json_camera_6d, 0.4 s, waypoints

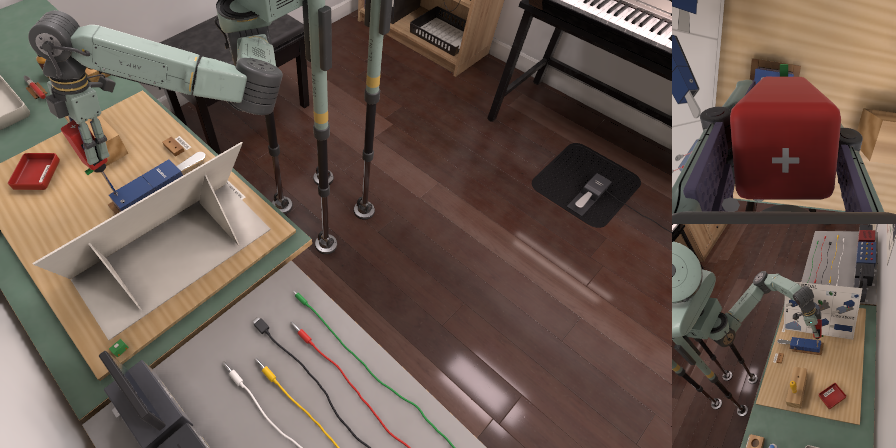R -532 -165 1002, -13 69 71, -79 -51 35, 42. Base. Camera 941, -1 -57 -82
{"arm": {"position": [-0.532, -0.165, 1.002], "rotation": [-0.602, 0.510, -0.614, -0.787, -0.509, 0.349], "gripper": 0.042}, "base": [0.000, 0.000, 0.000]}

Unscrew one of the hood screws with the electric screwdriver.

{"arm": {"position": [-0.532, -0.162, 1.006], "rotation": [-0.603, 0.517, -0.608, -0.787, -0.510, 0.347], "gripper": 0.032}, "base": [0.000, 0.000, 0.000]}
